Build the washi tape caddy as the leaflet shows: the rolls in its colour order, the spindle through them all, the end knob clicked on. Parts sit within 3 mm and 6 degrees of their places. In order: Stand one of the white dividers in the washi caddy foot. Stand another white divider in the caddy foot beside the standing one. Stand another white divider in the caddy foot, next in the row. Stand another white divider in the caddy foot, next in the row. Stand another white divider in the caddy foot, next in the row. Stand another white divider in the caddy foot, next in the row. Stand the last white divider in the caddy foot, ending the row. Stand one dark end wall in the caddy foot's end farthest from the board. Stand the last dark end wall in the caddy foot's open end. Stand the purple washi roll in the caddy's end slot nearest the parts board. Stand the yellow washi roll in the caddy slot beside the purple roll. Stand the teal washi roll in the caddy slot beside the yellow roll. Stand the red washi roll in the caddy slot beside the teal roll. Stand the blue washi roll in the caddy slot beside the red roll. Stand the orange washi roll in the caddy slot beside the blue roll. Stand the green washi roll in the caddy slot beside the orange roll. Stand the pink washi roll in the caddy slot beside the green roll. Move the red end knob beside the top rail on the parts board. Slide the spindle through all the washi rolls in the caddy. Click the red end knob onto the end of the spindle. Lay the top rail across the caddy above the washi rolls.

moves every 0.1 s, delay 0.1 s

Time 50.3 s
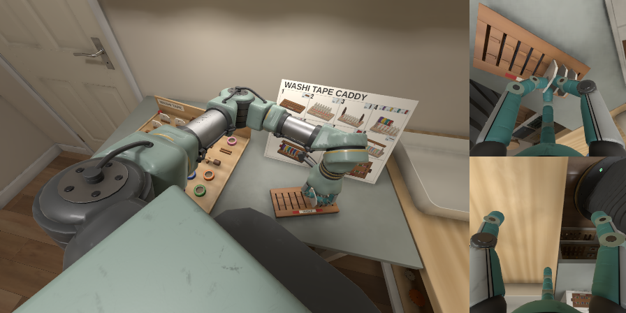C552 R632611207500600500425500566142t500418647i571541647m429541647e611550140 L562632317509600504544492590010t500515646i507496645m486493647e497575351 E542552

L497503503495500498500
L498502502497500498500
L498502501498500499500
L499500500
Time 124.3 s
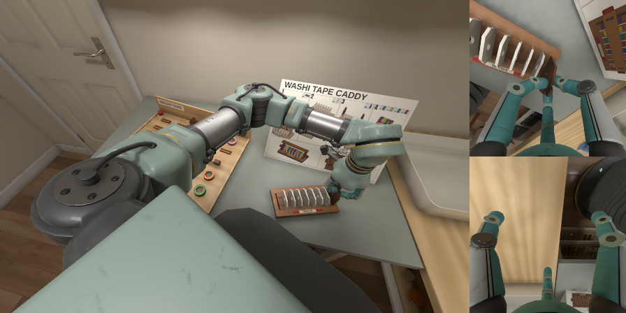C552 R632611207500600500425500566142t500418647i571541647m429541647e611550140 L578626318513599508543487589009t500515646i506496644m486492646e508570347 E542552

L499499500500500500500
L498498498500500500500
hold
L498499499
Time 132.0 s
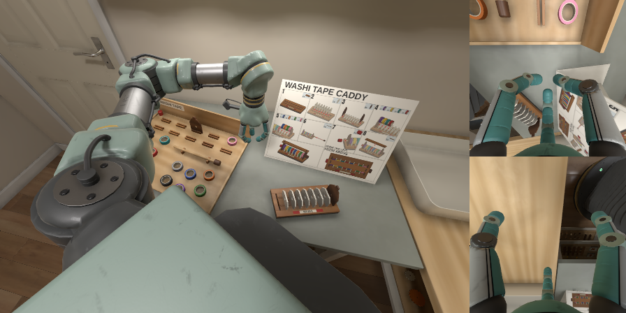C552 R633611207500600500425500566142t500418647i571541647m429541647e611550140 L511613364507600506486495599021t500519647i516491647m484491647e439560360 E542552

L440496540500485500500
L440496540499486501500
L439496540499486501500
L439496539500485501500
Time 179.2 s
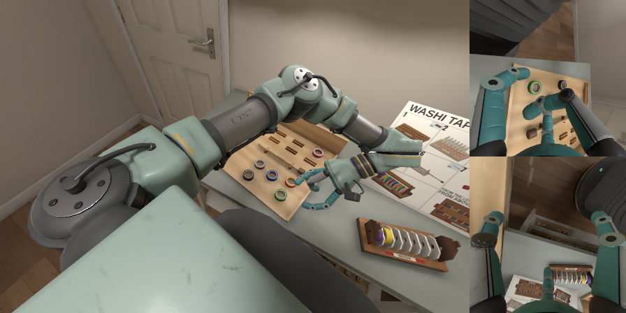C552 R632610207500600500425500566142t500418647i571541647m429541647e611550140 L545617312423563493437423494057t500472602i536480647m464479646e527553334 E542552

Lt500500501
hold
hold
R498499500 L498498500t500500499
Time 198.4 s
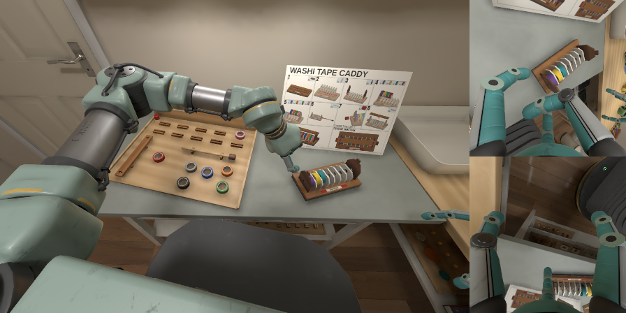C550 R627611277500600500402500520142t500418647i571541647m429541647e642551208 L541604341554583515577445531058t500471603i536480647m465479647e441550338 E512550

L428510515489496522500t500500499
L428510516489495521500
L428510515489495521500
L428510516489495521500
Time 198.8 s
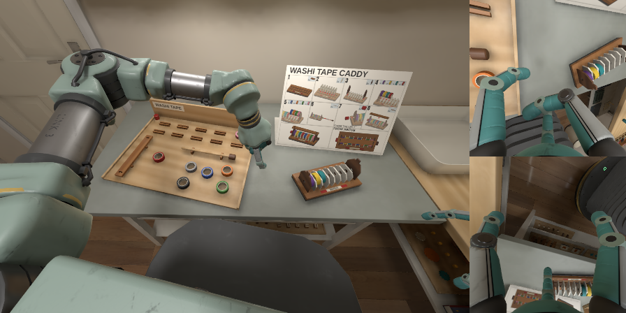C550 R627611277500600500402500520142t500418647i571541647m429541647e642551208 L518608346532594506586468540058t500471602i536480647m465479647e430543336 E512550

L429510516489495521500
L429510516489495522500
L429510515489495522500
L428511516489495522500
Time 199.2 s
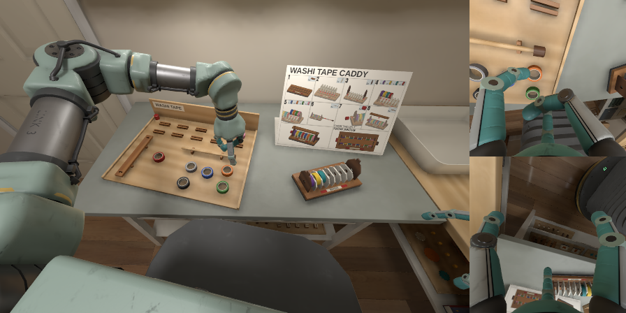C550 R627611277500600500402500520142t500418647i571541647m429541647e642551208 L494612351509599495588494547057t500471602i536480647m465479647e423539334 E512550

L428511516489495521500
L428511516489496521500
L428511516490496521500t500500501
L428511515490495521500
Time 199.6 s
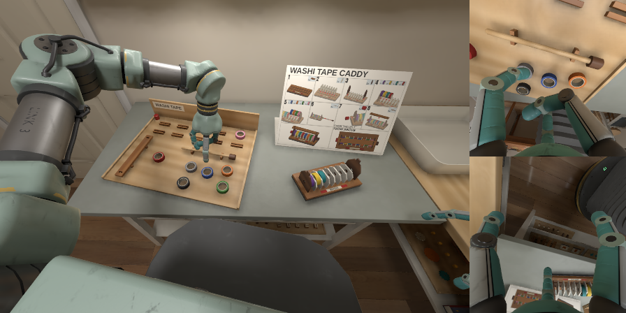C550 R627611277500600500402500520142t500418647i571541647m429541647e642551208 L471616356487598483584520551058t500471602i536480647m465479647e421536333 E512550

L428511516490495522500
L428511516490495522500e511509505
L428512516490496522500t500501499e510519506
L433515514490496520500e508529506
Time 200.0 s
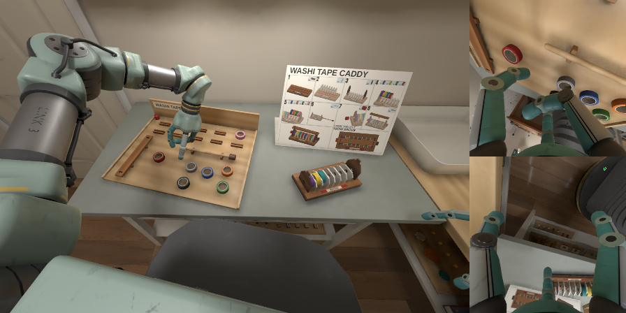C550 R627611277500600500402500520142t500418647i571541647m429541647e642551208 L448620361466589470573545551058t500471603i536480647m465479647e422537333 E512550

L442519512491496517500e508535505
L457517508494497512500e508530505
L475512504t500500501e506520503
L488505501499500504500e505511502
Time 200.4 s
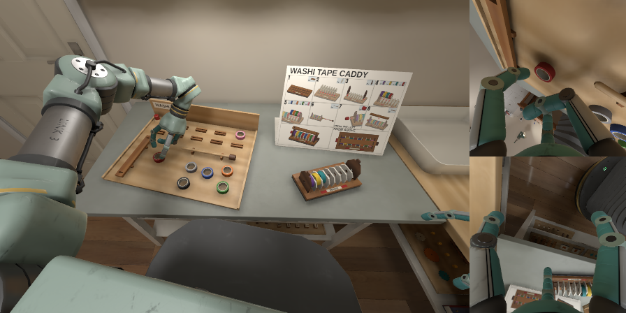C550 R627611277500600500402500520142t500418647i571541647m429541647e642551208 L430625365453579461562561549057t500472602i536480647m465479647e423546335 E512550

hold
Lt500500499
Lt500500498
L500501499t500500499
L500507499t500500501
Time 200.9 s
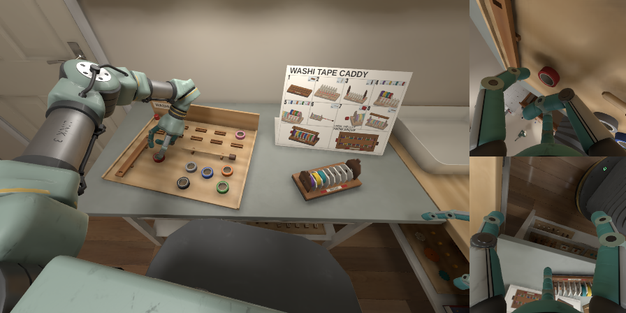C550 R627611277500600500402500520142t500418647i571541647m429541647e642551208 L428626365451578460560563549057t500472602i536480647m465479647e424548335 E512550

L500514498
L499517498
L499517498
Lt500500499
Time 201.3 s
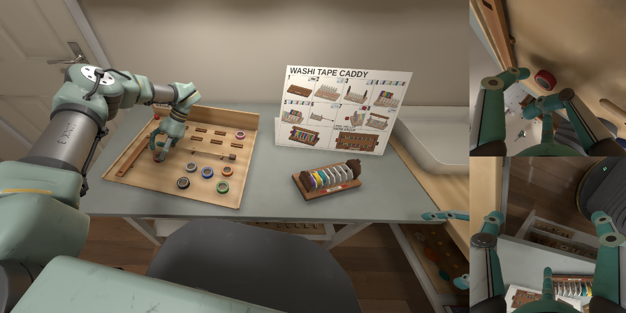C550 R627611277500600500402500520142t500418647i571541647m429541647e642551208 L428630365451578460560563549057t500472603i536480647m465479647e424550335 E512550

L499506499
hold
L499500499
Lt500500501
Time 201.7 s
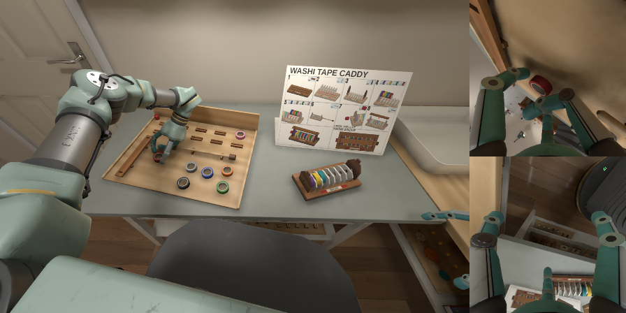C550 R627611277500600500402500520142t500418647i571541647m429541647e642551208 L428633365451578460560563549057t500472602i536480647m465479647e425553335 E512550

hold
Li497501500m503502500
Lt500500499
hold
Li498502500m503502500
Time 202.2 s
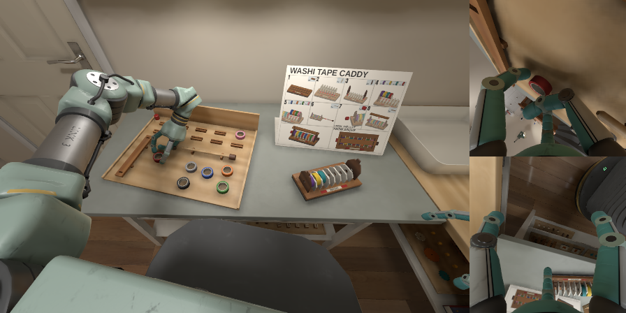C550 R627611277500600500402500520142t500418647i571541647m429541647e642551208 L428633365451578460560563549055t500472602i534480647m466480647e425553335 E512550

Li498502500
Lt500500501i498502500m503502500
Li497501500m503502500
Li497501500
Lt500500499i497501500m503502500
Li497502500m503502500
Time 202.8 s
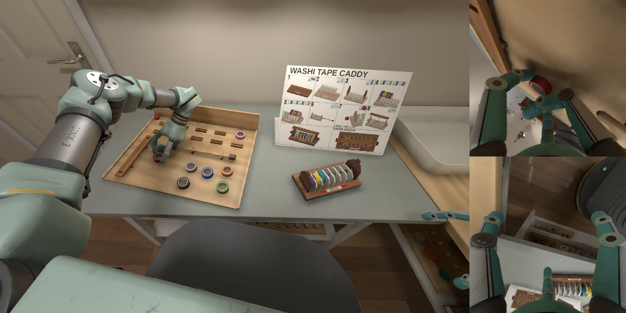C550 R627611277500600500402500520142t500418647i571541647m429541647e642551208 L428633365451578460560563549048t500472603i530483647m471483647e425553335 E512550

hold
Lt500500501i497502500m503502500
hold
Lm504501500
Li497501500m504501499
Lt500500499m505501499
Li496501500m505502499
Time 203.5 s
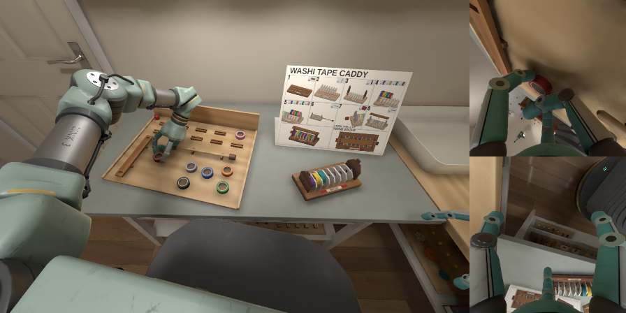C550 R627611277500600500402500520142t500418647i571541647m429541647e642551208 L428633365451578460560563549044t500472603i528484647m474485647e425553335 E512550

L499500499i495501499
hold
hold
L499487499
L501473498
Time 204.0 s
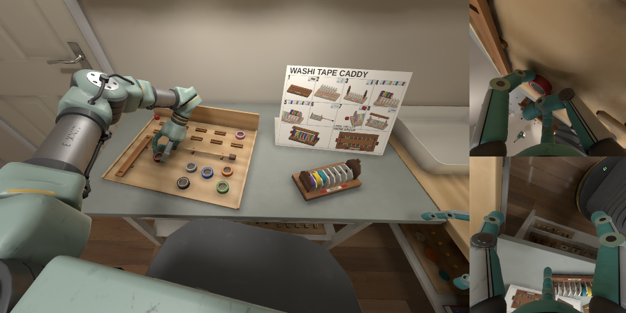C550 R627611277500600500402500520142t500418647i571541647m429541647e642551208 L428633365451578460560563549044t500472602i528484648m474485647e425553335 E512550

L511460497502501497500
L524455494503502494500
L542463490505503490500
L556473486506504487500
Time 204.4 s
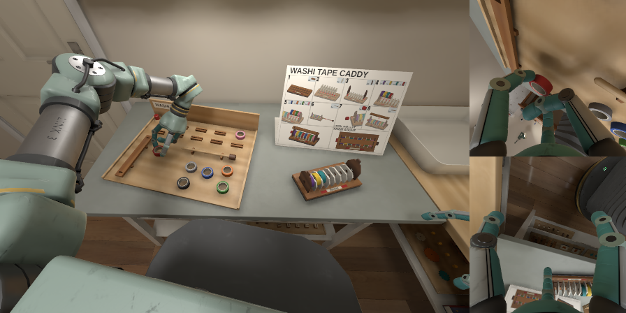C550 R627611277500600500402500520142t500418647i571541647m429541647e642551208 L433621364453580463563560549044t500472601i528484648m474486647e423545334 E512550

L565482485507504485500
L570486484508504484500
L571488484508504484500
L571489483508505484500e512507504
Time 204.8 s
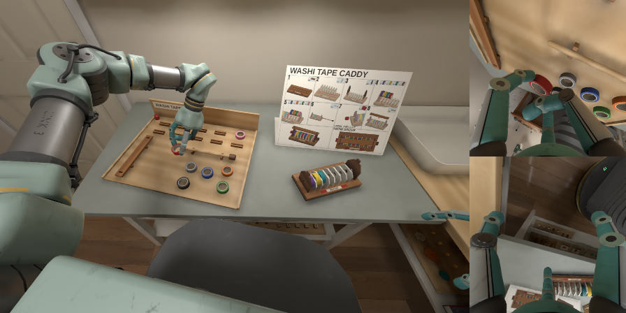C550 R627611277500600500402500520142t500418647i571541647m429541647e642551208 L454616360465589472574545550043t500472602i528484648m474486647e423540334 E512550

L571489483508505483500
L571489484508505483500
L571490484508505483500
L571490484508505483500
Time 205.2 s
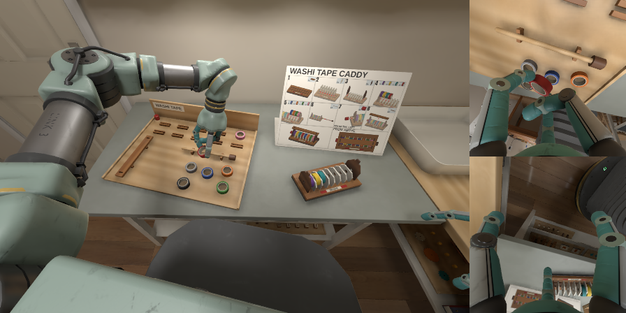C550 R627611277500600500402500520142t500418647i571541647m429541647e642551208 L478613356480596482583526549044t500472601i528484648m474486647e427542335 E512550

L571490484508505483500
L570489484508505483500
L570489484508505483500
L571490484509504483500
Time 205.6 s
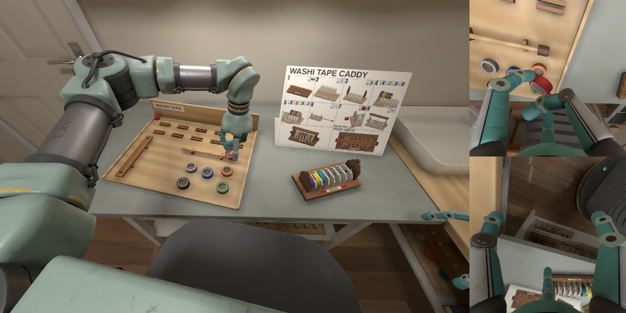C550 R627612277500600500402500520142t500418647i571541647m429541647e642551208 L501611351497600491589507545043t500472602i528484648m474486647e434545337 E512550

L571490483509504482500
L571490483508505482500
L570490484508505483500
L570490484508505483500
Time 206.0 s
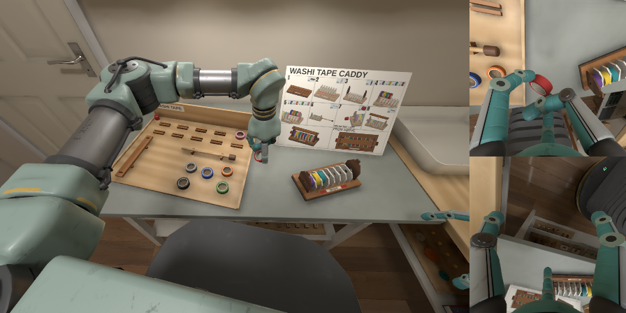C550 R627611277500600500402500520142t500418647i571541647m429541647e642551208 L525608347515599500590486540044t500472601i528484648m474486647e444548338 E512550

L570490484508505483500e540517497
L571490484509505483500e541518495
L571490484509505483500
L571490484509505483500
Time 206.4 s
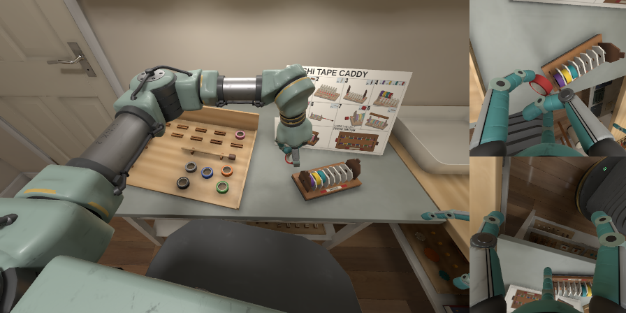C550 R627611277500600500402500520142t500418647i571541647m429541647e642551208 L548605343533594508588467533044t500472602i528484648m474486647e457552337 E512550

L571493484508505483500
L567498485508505483500
L550513488506503487500
L531526492504502492500
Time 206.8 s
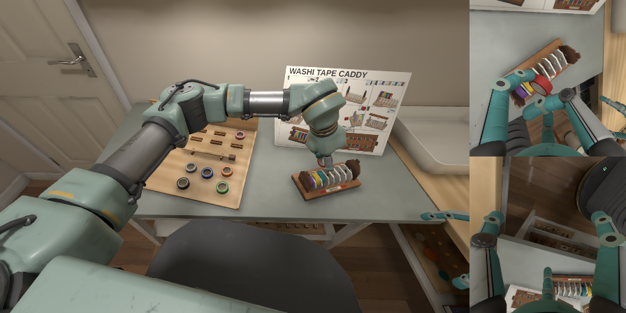C550 R627612277500600500402500520142t500418647i571541647m429541647e641551208 L571604338549586514582449525043t500472602i528484648m474486647e470558334 E512550

L513525496502501496500
L504516498
hold
hold
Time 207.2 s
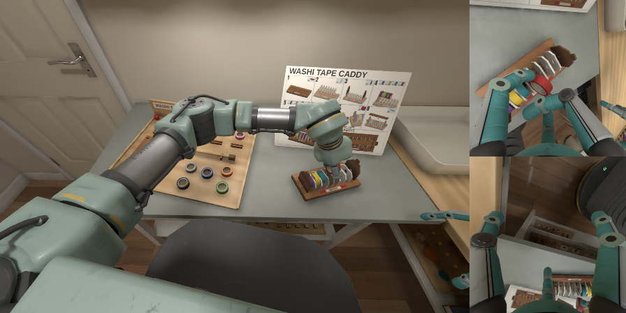C550 R627612277500600500402500520142t500418647i571541647m429541647e641551208 L577611337554583515580444522044t500472601i528484648m474486647e475565332 E512550

hold
hold
hold
hold
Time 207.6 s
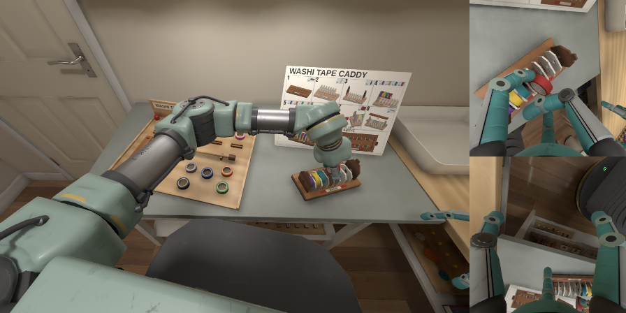C550 R627612277500600500402500520142t500418647i571541647m429541647e642551208 L577611337554583515580444522044t500472601i528484648m474486647e475566332 E512550

hold
hold
hold
L498497499
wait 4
